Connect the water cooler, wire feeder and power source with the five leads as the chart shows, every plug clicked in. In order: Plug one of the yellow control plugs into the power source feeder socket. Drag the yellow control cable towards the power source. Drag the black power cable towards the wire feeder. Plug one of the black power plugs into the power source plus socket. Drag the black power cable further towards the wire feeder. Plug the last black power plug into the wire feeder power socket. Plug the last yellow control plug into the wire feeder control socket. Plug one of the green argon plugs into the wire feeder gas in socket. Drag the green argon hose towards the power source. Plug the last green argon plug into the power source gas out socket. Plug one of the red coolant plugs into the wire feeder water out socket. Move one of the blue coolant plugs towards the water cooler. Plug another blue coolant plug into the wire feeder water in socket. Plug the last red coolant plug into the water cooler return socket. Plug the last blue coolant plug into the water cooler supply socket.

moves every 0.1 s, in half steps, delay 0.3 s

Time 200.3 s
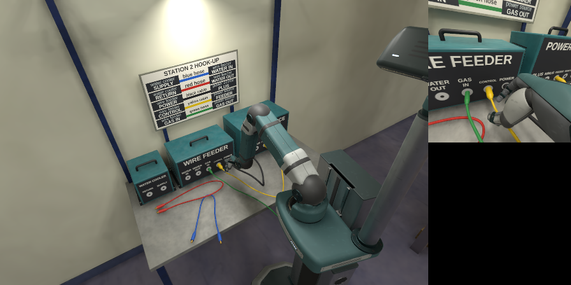C537 R497748513443581511519500598016t515525624i515568625m507544574e535623455

R502500501500500500500 B529498439
B533498433
B536498427
B538497423
R500502502 B539497418
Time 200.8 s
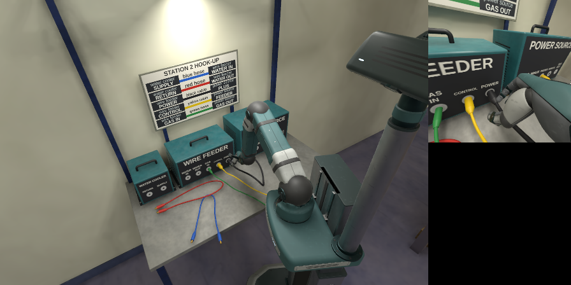C537 R509748527447582522539500592016t515525624i515568625m507544574e536623462

B540497417
R502500500 B540497418
B540497418
B538497422
B536497426
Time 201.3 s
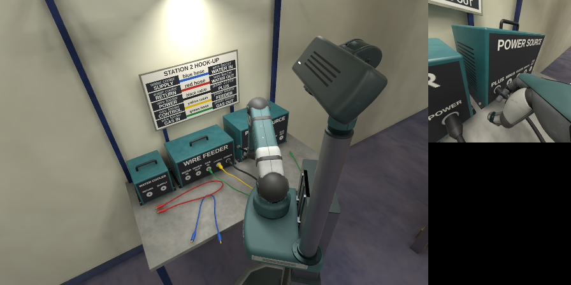C537 R532748541455582537564500577016t515525624i515568625m507544574e538623471

B533498432
R500500500 B530498440
B526498448
B521499456
B516499467
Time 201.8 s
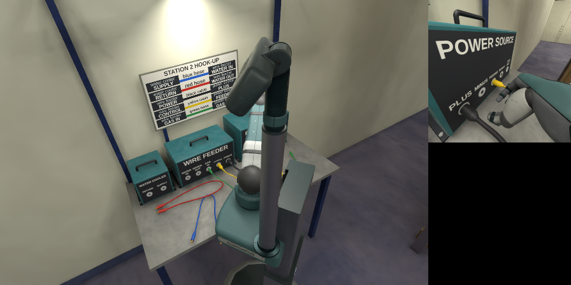C537 R554748548467582547581500558016t515525624i515568625m507544574e542623479

B511499477
R500500500 B506499488
R498500501
hold
hold
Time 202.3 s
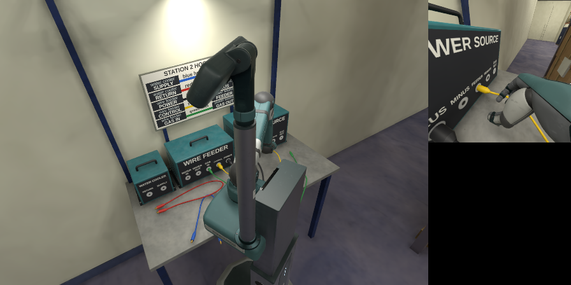C537 R564748550472582550587500549016t515525624i515568625m507544574e545623482

hold
B500500500
E490500
E465500
E432500
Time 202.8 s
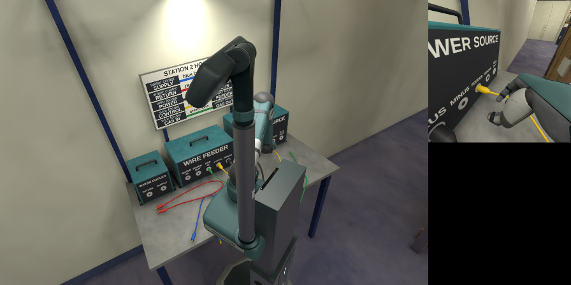C537 R564748550472582550587500549016t515525624i515568625m507544574e544623482

E401500
E385500
E387500
E409500
E443500
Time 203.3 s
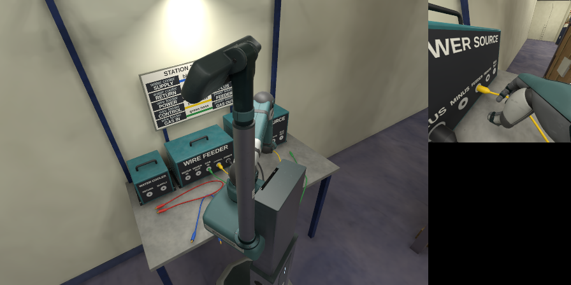C537 R564748550472582551587500549016t515525624i515568625m507544574e544623482

hold
hold
hold
hold
hold
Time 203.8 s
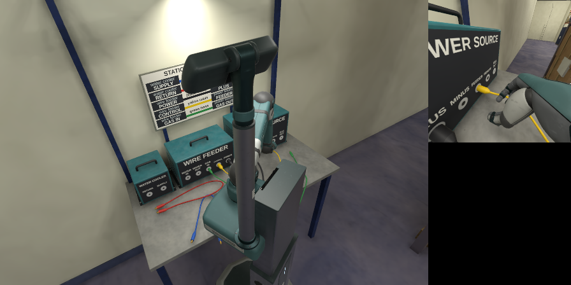C537 R564748550472582551587500549016t515525624i515568625m507544574e544623482

hold
R540504505500508500500
R580506511502514501500
R601508513502518501500
R604508512502518501500
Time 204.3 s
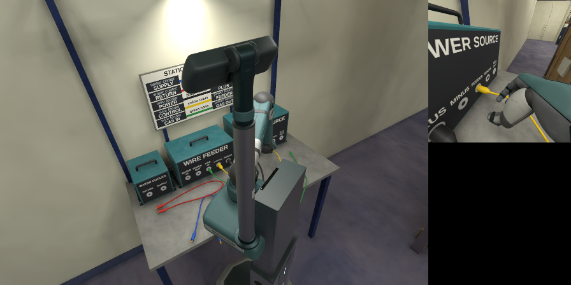C537 R566748550473581551588500548016t515525624i515568625m507544574e546624482

R604508512502516501500
R602508512502516501500
R603508510503516499500
R603512510503514499500
R594524510503512499500
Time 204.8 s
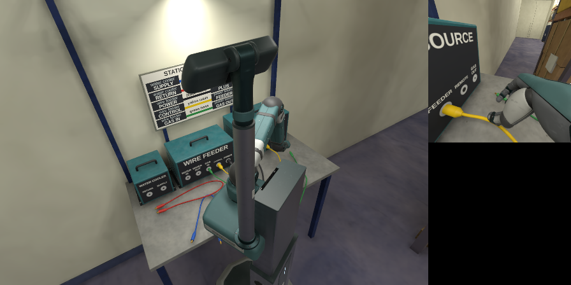C537 R592750555479580556594501534016t515525624i515568625m507544574e556631480

R580540507502512501500
R551560501
R523570498
R508550497
R504520497
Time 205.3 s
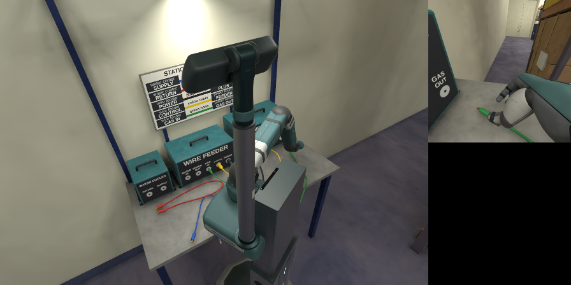C537 R613759558485579559597501524016t515525624i515568625m507544574e565645479

hold
hold
R500514518503500499500t500501500i500501500
R501528537504500500500t500505499i500497499m500499499
R503536542506500501500t500501500i500501500m500499500
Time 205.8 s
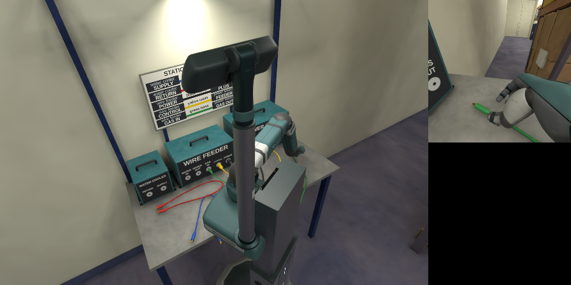C537 R614765558485579559597500524016t515525624i515568625m507544574e566651480

R503534538t500504499i500497500
R502534526504500500500t501508498i501493499m500500497
R502534514t501511497i501489497m500500497
R500532504t500496501i500503501m500500501
R500526500500500500500i499507502
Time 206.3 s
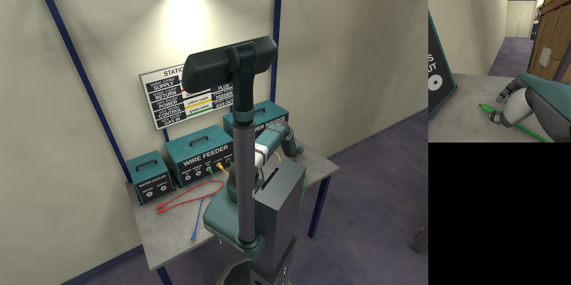C537 R615773567484577562597500524009t515530623i516565625m507543573e565665482

R500516500t499489502i499508502
Rt499494501
Rt498495501i499504501
Rt498496501i499504501
Rt498503501i499498501
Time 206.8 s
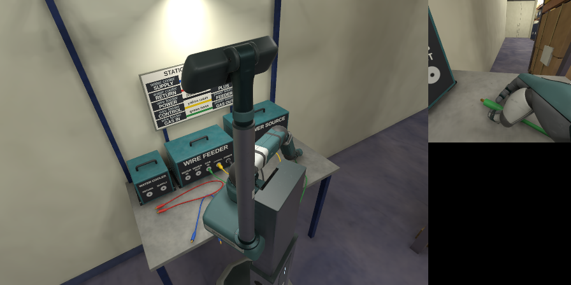C537 R615778568485576563597500524012t517528624i516565625m507543574e564671482

Rt498504500i499497500
Rt498505500i500495500
Rt499506500i501493500
Rt499505500
Rt498505500i500493500
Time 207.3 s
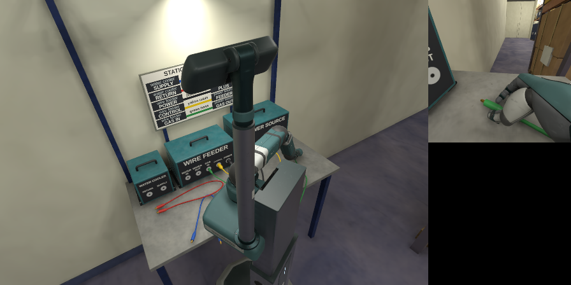C537 R615778568485576563597500524010t516529625i515565626m507543574e564670482

Rt498502499i500497499
Rt499513496i502486495m500500499
Rt501525490i504476489m500500497
Rt502533485i506469484
Rm500500497
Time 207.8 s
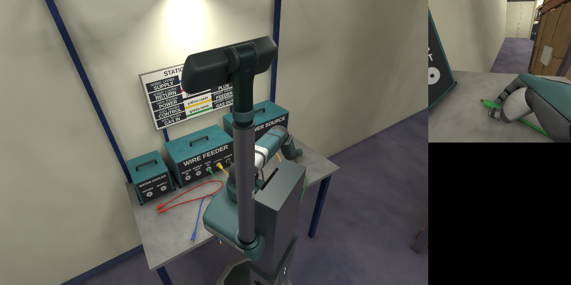C537 R615778568485576563597500524004t517532625i516559626m507543574e564670482

Rm500500497
R501504498m500500497
R500486496m500500497
R502464492
R504438484500502500500t503528488i505472487m500500497
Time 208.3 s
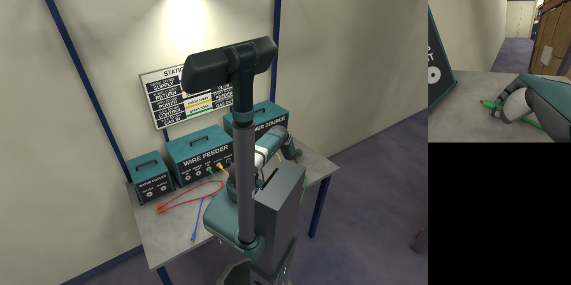C537 R614778568484576563597500524001t517534624i516558625m507543569e564670482

R503430477t503521492i504479491m500500497
R500450482500502500500t502516495i503484494m500500497
Rt502519493i503480492m500500497
Rt502518494i503482493m500501498
Rt502515495i502485495
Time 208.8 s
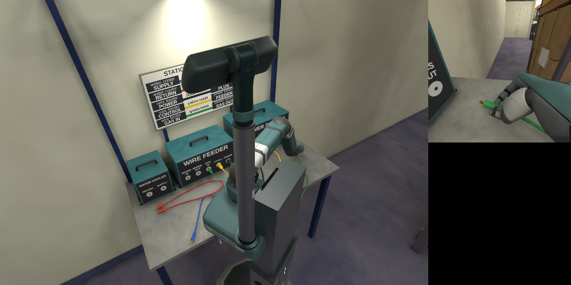C537 R615765564486576563597500523002t516534624i516559626m507543565e565656481

Rm500501499
hold
hold
R499500502
hold
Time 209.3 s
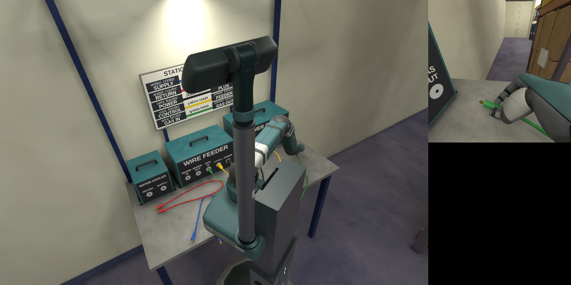C537 R615765564485577563597500523003t516534624i516559626m507545563e565655481

hold
hold
R496494512504494488500
R493488523507486477500
R492488529510484471500
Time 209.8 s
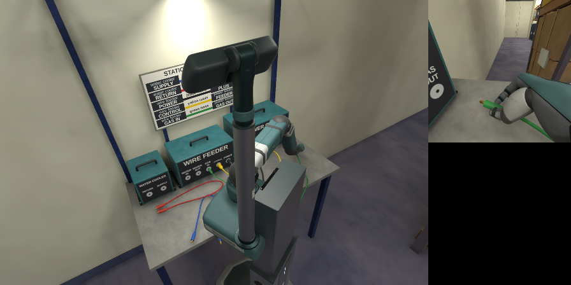C537 R615765564485577563597500523003t516534624i516559626m507545562e565655481

R493488530511486470500
R493488530511486470500
R492486529510486467500
R491488531510488467500
R489490535511488470500
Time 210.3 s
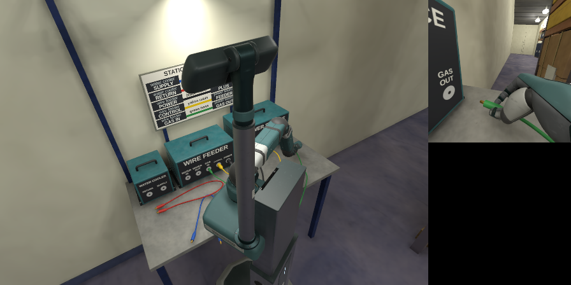C537 R614762571495574567591475534003t516534624i516559626m507545562e563660483

R484494539511488470500
R482500545510488471500t503515495
R477508545509490478500
R477510540505492485500t503516494i503483493
R485508524t502520493i504480492
